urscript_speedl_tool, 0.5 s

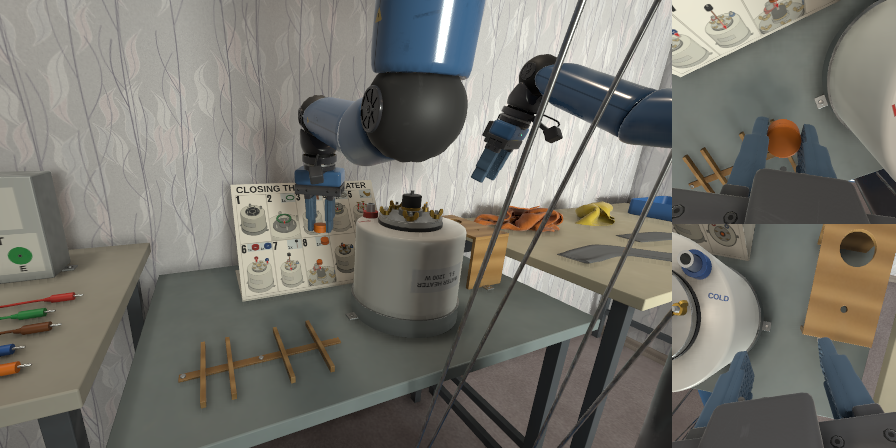R 358 79 748, -24 94 25, 73 0 69, 60. L -29 185 651, 2 99 12, 98 1 -21, 29. Base. Camera 394, 1 27 96, 100 -2 0

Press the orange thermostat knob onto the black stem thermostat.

speedl(in_tool([-0.019, 0.043, 0.000, 0.00, 0.00, 0.00]), a=5) # right
rq_move(93) # right
speedl(in_tool([0.085, 0.186, -0.175, 0.00, 0.00, 0.00]), a=5) # left
rq_move(203) # left
set_base([0.000, 0.000, 0.000])
